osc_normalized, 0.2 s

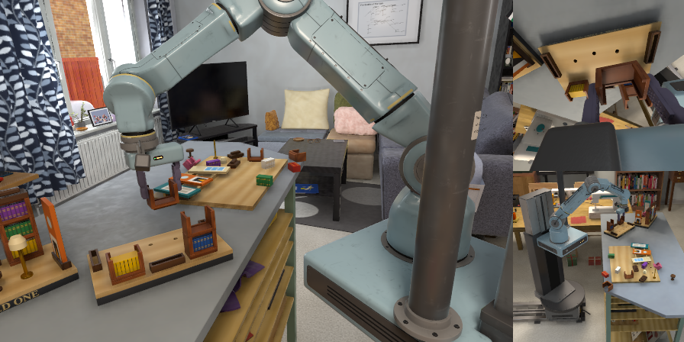R 385 441 144, -1 0 -100, -1 -100 0, 56. Camera -281 599 393, 80 -50 -32, -54 -84 -4

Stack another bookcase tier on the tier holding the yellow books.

[-0.172, 0.237, 0.007, 0.005, -0.003, -0.012, -0.47]
